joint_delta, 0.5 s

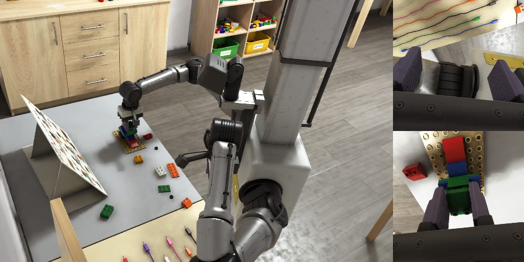R joints 81 67 -86 105 85 -86 -82, 486 -390 97, 0 0 -100, 86 51 0, 30. L joints 128 54 -63 136 149 -108 98, 200 222 427, 1 1 -100, 1 -100 -1, 94. Torso joints 201. Base. Camera 351 903 1182, -9 -76 -64, -99 2 11

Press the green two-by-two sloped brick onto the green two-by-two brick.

R488497496496491513501470 L500501500500500499500500 B500500500
